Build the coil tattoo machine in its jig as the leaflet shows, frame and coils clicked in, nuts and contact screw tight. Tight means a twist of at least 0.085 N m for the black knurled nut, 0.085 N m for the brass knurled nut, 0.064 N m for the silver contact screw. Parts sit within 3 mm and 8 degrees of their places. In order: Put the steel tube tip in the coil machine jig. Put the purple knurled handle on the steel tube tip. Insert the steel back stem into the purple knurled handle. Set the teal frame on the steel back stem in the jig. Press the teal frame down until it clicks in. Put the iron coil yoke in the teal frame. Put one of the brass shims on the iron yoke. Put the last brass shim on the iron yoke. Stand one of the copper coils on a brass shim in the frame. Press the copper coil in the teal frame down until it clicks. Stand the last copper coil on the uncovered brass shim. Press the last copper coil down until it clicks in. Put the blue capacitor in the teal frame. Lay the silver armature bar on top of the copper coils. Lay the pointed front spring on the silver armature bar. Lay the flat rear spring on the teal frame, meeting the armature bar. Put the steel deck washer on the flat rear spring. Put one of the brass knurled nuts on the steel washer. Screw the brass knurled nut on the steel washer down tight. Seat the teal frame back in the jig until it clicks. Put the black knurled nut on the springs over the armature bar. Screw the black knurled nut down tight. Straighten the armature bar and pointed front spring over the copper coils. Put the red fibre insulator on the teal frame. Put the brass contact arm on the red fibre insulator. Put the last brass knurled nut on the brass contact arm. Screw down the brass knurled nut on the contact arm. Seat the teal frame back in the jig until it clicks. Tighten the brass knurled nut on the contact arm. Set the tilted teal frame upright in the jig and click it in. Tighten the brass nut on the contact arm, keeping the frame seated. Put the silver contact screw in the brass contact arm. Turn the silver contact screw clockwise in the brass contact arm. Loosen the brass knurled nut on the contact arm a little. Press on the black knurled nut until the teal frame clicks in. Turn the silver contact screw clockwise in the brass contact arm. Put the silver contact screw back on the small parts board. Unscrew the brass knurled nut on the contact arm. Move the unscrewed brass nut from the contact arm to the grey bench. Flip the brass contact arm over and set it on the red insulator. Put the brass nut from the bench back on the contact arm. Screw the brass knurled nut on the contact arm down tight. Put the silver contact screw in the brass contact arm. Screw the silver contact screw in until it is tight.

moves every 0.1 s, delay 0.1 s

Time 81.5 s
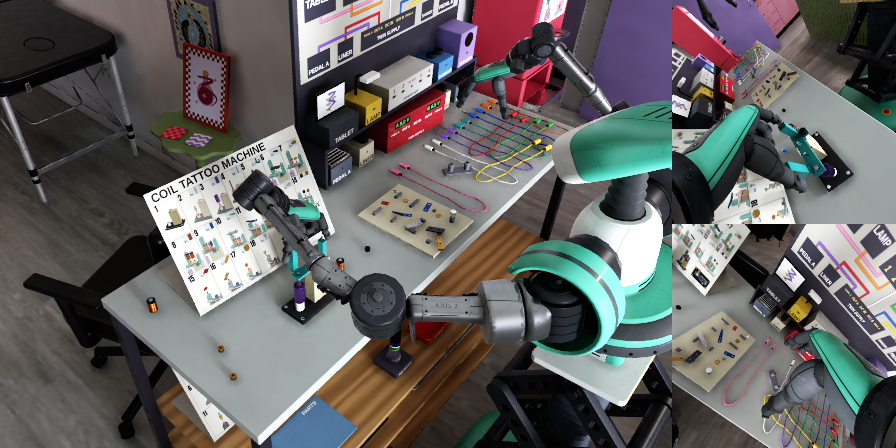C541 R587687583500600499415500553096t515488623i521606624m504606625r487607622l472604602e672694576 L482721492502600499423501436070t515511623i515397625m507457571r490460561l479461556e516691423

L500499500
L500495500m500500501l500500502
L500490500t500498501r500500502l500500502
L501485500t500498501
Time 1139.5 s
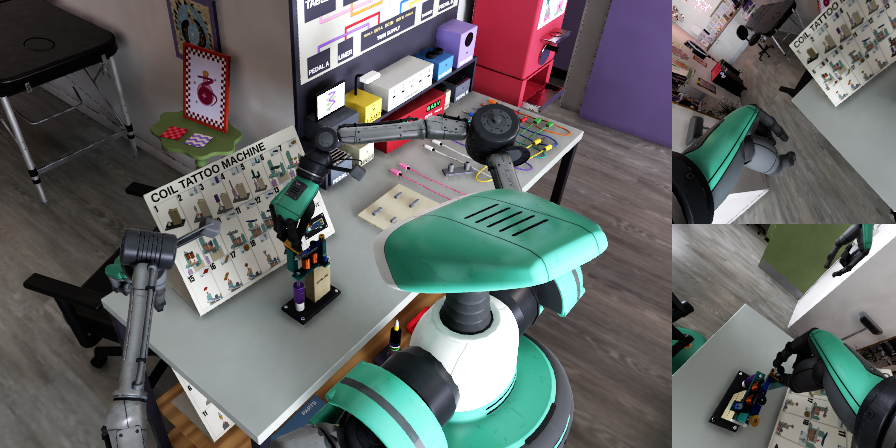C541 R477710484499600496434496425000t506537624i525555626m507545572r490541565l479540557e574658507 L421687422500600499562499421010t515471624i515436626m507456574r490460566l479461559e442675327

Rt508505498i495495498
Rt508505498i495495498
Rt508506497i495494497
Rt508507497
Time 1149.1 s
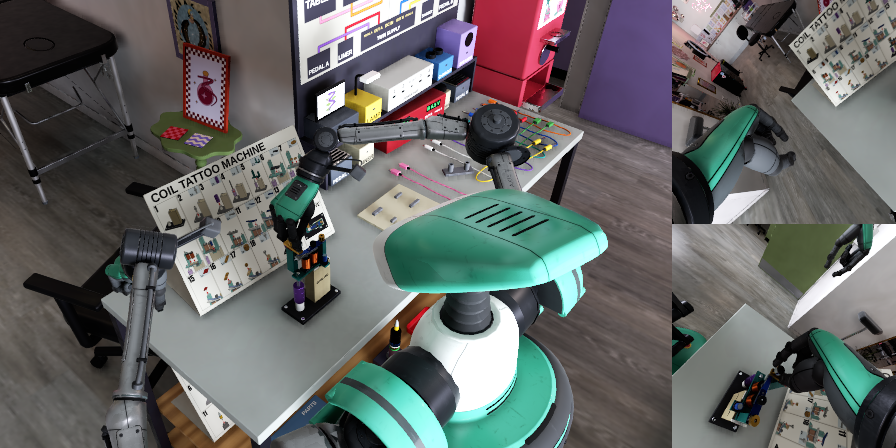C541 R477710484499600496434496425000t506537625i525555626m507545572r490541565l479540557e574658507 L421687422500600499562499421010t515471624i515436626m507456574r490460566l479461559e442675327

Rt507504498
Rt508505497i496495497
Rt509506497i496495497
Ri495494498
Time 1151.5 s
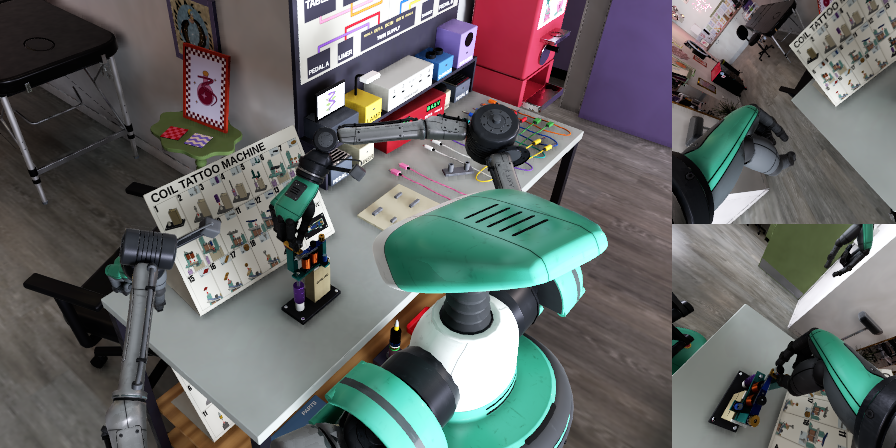C541 R477710484499600496434496425002t510535624i521558626m507545572r490541565l479540557e574658507 L421687422500600499562499421010t515471624i515436626m507456574r490460566l479461559e442675327

hold
Rt505508498i499493498
Rt502498500i499502500
Rt501495500i499505500
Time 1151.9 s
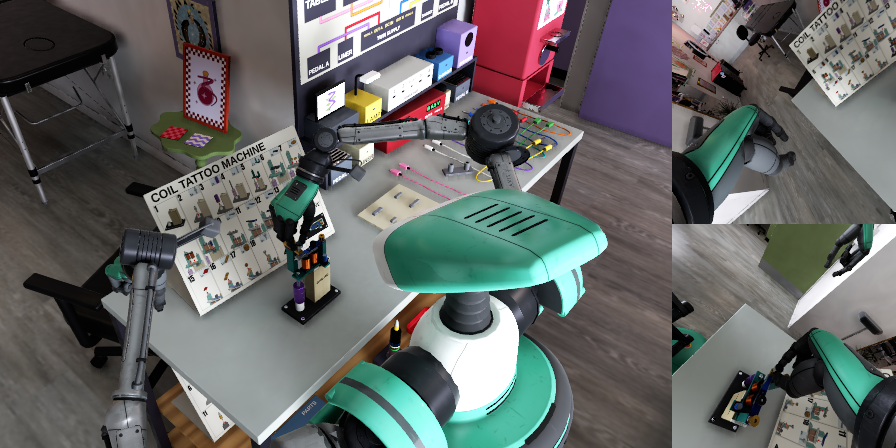C541 R477710484499600496434496425003t515534624i516559625m507545572r490541565l479540557e574658507 L421687423500600499562499421010t515471624i515436626m507456574r490460566l479461559e442675327

Rt500495500i500505500
Rt495497500i504503500
Rt490501500i509499500
Rt487505500i512495500
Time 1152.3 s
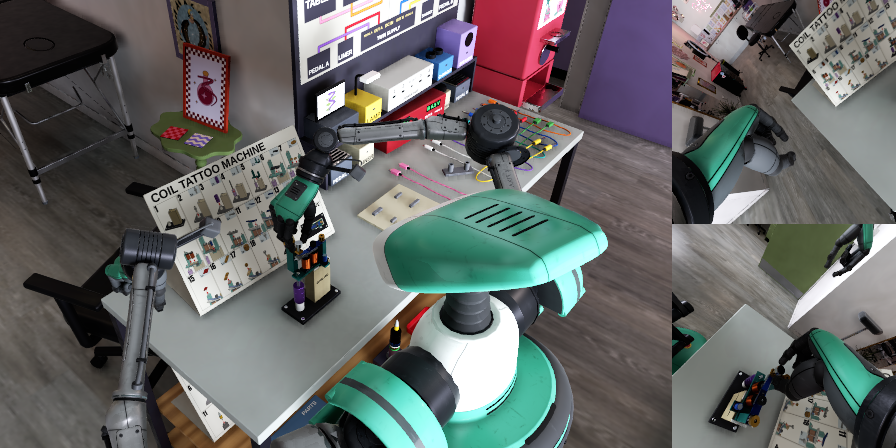C541 R477710484499600496434496425010t513529624i518564625m507545572r490541565l479540557e574658507 L421687422500600499562499421010t515471624i515436626m507456574r490460566l479461559e442675327

Rt491507500i509493500
Rt497508500i503493500
Rt504508499i497492498
Rt507510499i495491498
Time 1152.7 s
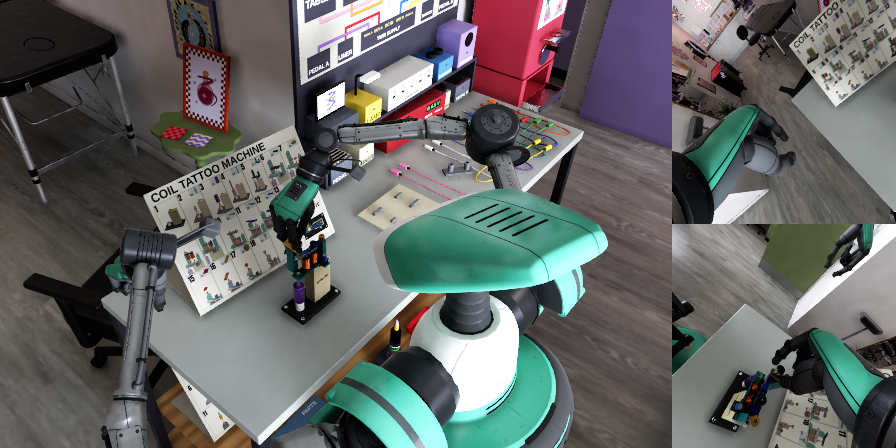C541 R477710484499600496434496425000t503535624i528556626m507545572r490541565l479540557e574658507 L421687423500600499562499421010t515471624i515436626m507456574r490460566l479461559e442675327

Rt507506499i495494498
Ri496495499
Rt507504499i496496498
Rt508505499
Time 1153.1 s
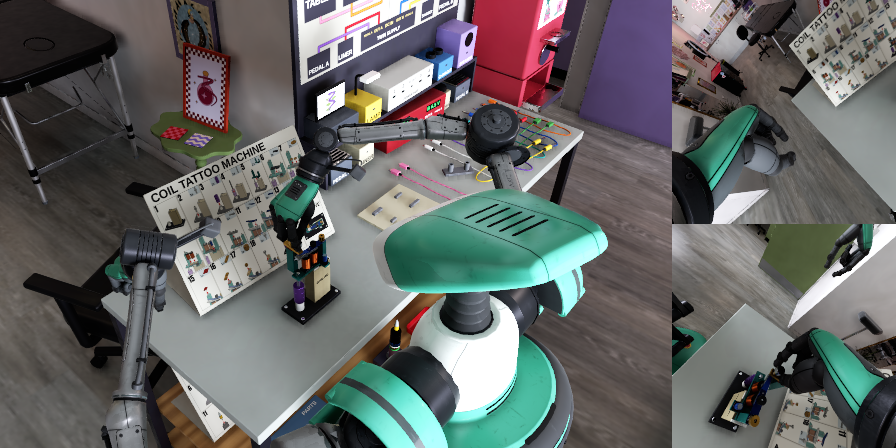C541 R477710484499600496434496425000t506537624i524555626m507545572r490541565l479540557e574658507 L421687422500600499562499421010t515471624i515436626m507456574r490460566l479461559e442675327

Rt508505498i496495497
Rt508506497i496495497
Rt508507497i496494497
Rt507507498i496493498
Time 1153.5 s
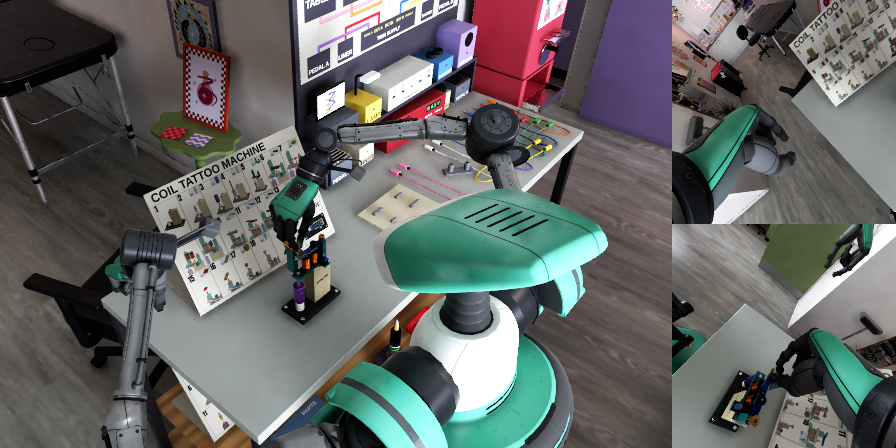C541 R477710484499600496434496425002t511535624i520558625m507545572r490541565l479540557e574658507 L421687423500600499562499421010t515471624i515436626m507456574r490460566l479461559e442675327

Rt506508498i498493498
Rt502499500i498501500
Rt501496500i499504500
Rt500495500i499505500
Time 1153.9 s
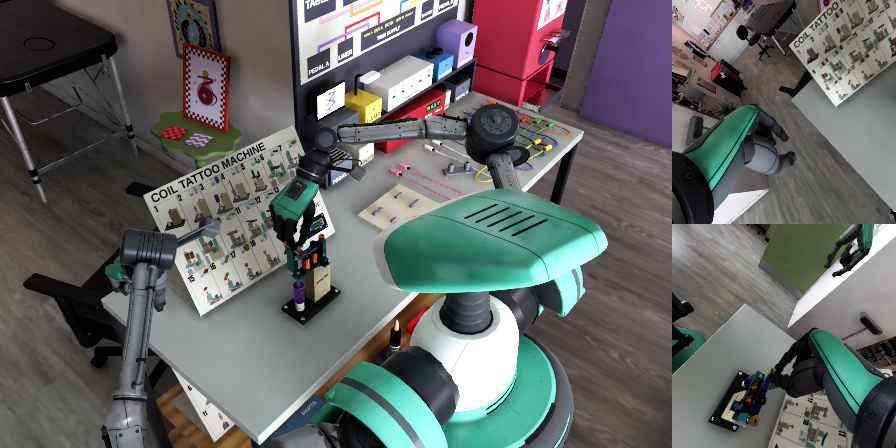C541 R477710484499600496434496425004t515533624i516560626m507545572r490541565l479540557e574658507 L421687423500600499562499421010t515471624i515436626m507456574r490460566l479461559e442675327

Rt498496500i503504500
Rt492499500i507501500
Rt488504500i511497500
Rt488507500i510494500
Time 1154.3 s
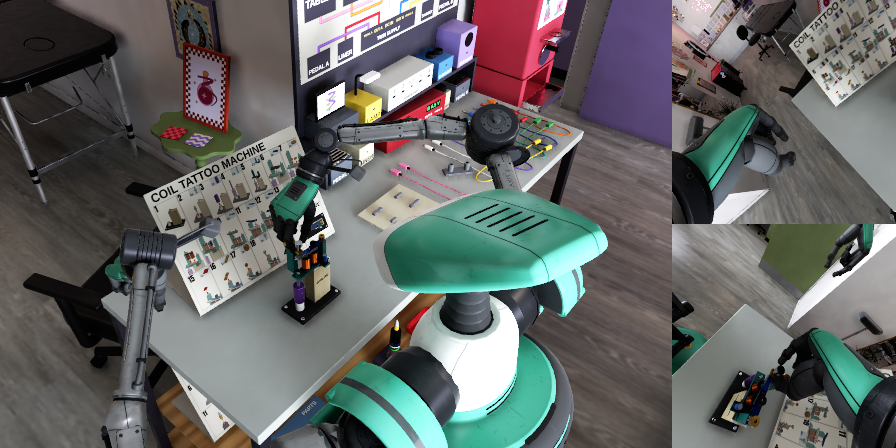C541 R477710484499600496434496425010t510529624i520563626m507545572r490541565l479540557e574658507 L421687422500600499562499421010t515471624i515436626m507456574r490460566l479461559e442675327

Rt495508500i506493500
Rt502508499i500492499
Rt506509499i495491498
Rt507509498i495492497
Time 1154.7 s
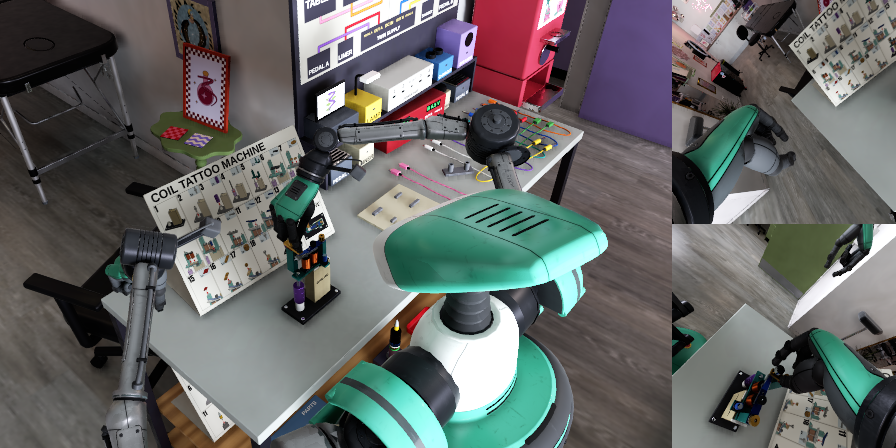C541 R478710484499600496434496425000t504537624i527555625m507545572r490541565l479540557e574658507 L421687423500600499562499421010t515471624i515436626m507456574r490460566l479461559e442675327

Rt507505499i497495498
Ri497496498
hold
Rt507505499i496495498
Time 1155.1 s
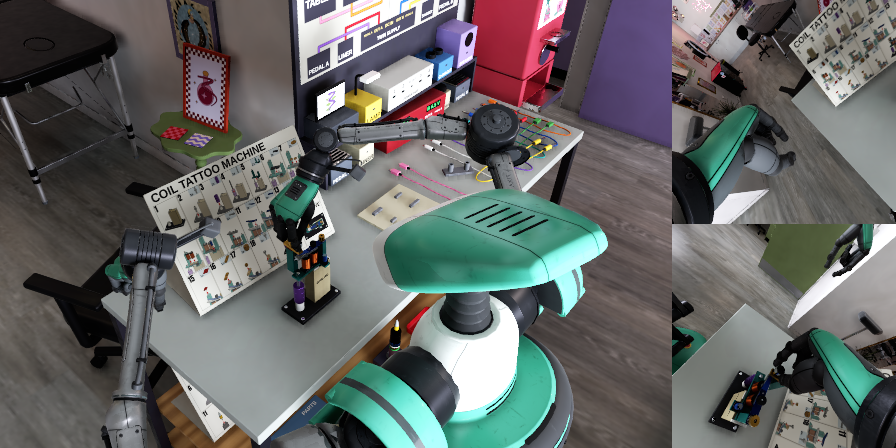C541 R477710484499600496434496425000t506537624i525556625m507545572r490541565l479540557e574658507 L421687422500600499562499421010t515471624i515436626m507456574r490460566l479461559e442675327

Rt507505498i496495498
Rt508505498
Ri497494498
Rt506507498
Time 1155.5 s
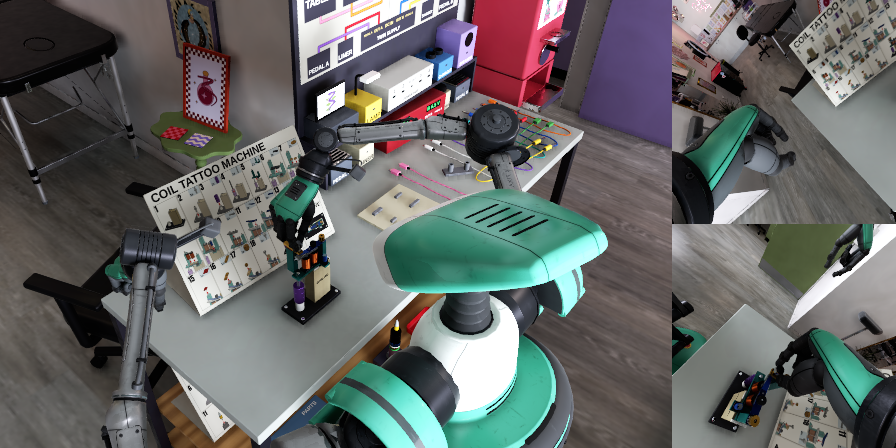C541 R477710484499600496434496425002t510534624i521558626m507545572r490541565l479540557e574658507 L421687422500600499562499421010t515471624i515436626m507456574r490460566l479461559e442675327

Ri498494498
Rt501505498i499496498
Rt499499499i500502499
Rt498495500i501505500
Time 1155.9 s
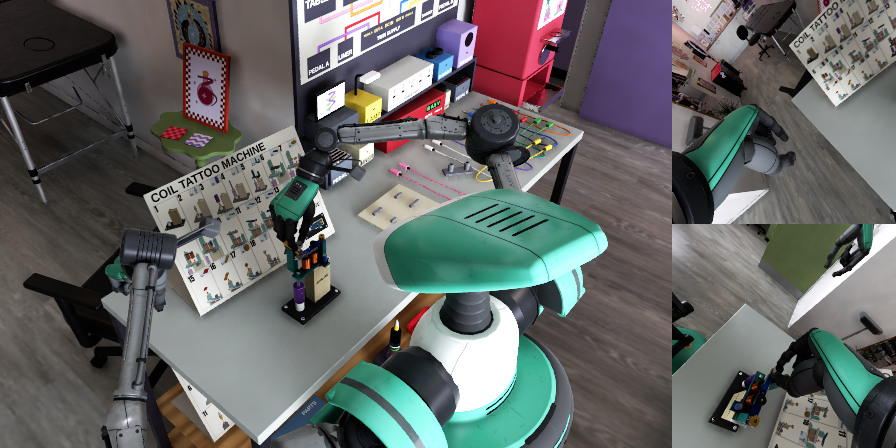C541 R477710484499600496434496425003t512534624i518559626m507545572r490541565l479540557e574658507 L421687423500600499562499421010t515471624i515436626m507456574r490460566l479461559e442675327

Rt499495500
Rt501496500i500503500
Rt503498500i498502500
Ri497501500
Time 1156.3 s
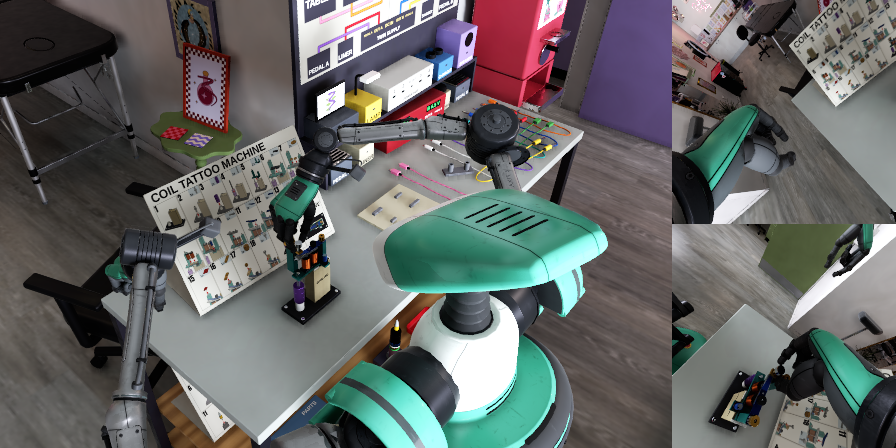C541 R477710484499600496434496425010t512529624i519564626m507545572r490541565l479540557e574658507 L421687422500600499562499421010t515471624i515436626m507456574r490460566l479461559e442675327

Rt499500500i500499500
Rt501500501i499500500m500499501l500500501
Rt502500501i498501500m500499502r500499501l500500502
Ri497501500
R501495500r500500501 Lt500501500i500499500
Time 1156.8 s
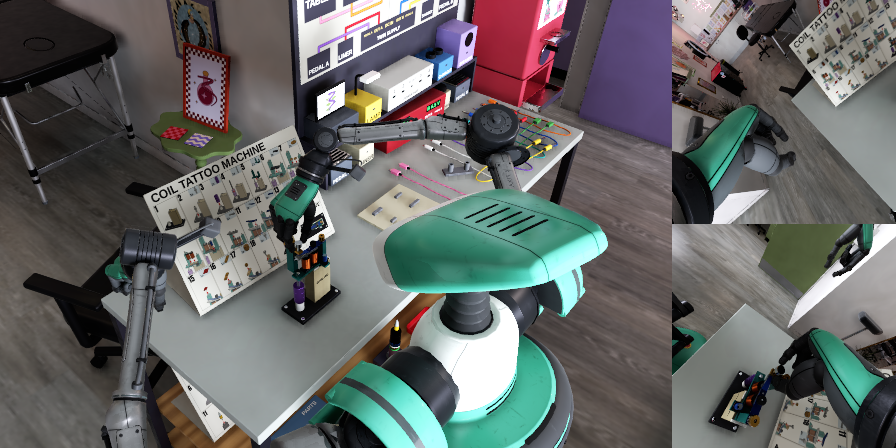C541 R477710484499600496434496425011t514528625i516565626m507544574r490540565l479540558e574658507 L421687422500600499562499421010t515471624i515436626m507456574r490460566l479461559e442675327

R501487500l500499501
R502482501499502500500
R503483504498505500500
R505487506497509500500t500498500i500502500
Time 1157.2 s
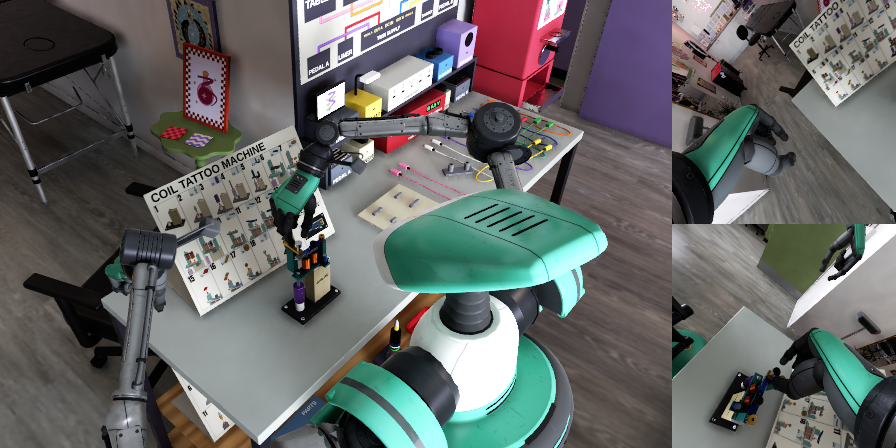C541 R478705484499600495433496426011t515529625i515565626m507544574r490540566l478539560e575657506 L421687422500600499562499421011t515471624i515435626m507456574r490460566l479461559e442675327

R504493505496512500500
R504499505496514499500
R505501506495515499500
R506501506495515500500
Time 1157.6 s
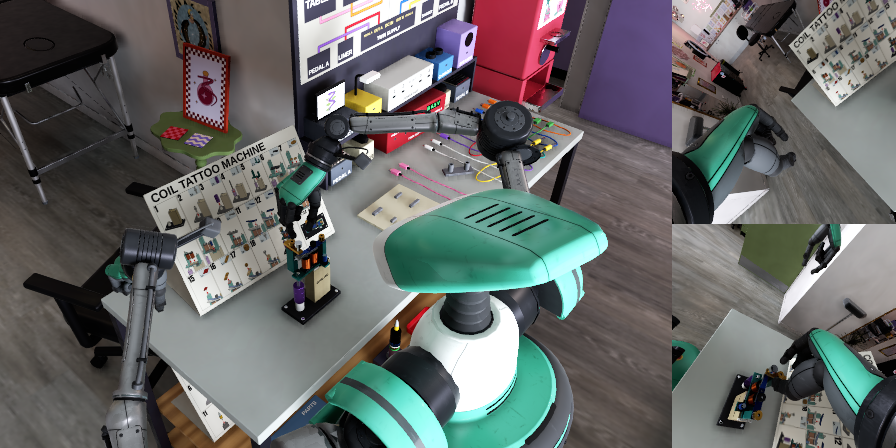C541 R479703486499599490421493439014t515527625i515567626m507544574r490540566l478539560e580656506 L421687423500600499562499421011t515472624i515435626m507456574r490460566l479461559e442675327

R506501507495516500500
R506501507495516500500
R506500507495515499500
R506501507495515499500 L504500504500502500500
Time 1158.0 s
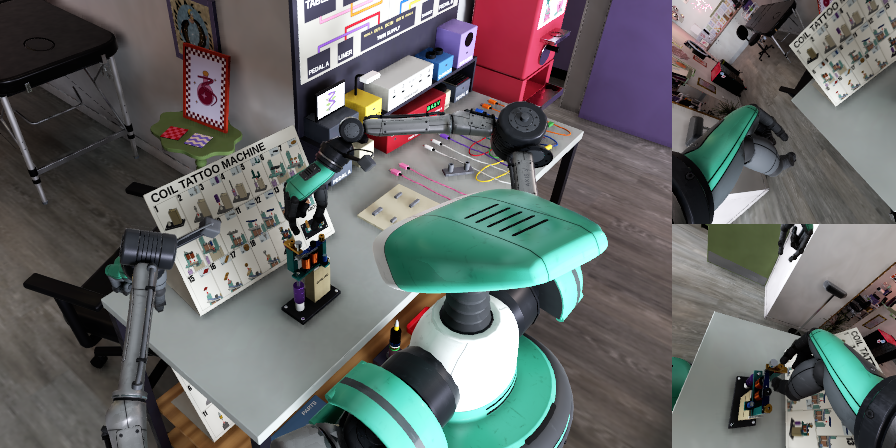C541 R482703489496599483410489458014t515527625i515567626m507544574r490540566l478539560e587657507 L421687422500600499562499421011t515472624i515435626m507456574r490460566l479461559e442675327

R506501507495515500500 L510502511500506500500
R507501507496515500500 L519504520500510500500
R507500507496515499500 L525505527501513500500
R506500507495516499500 L530506531501516500500
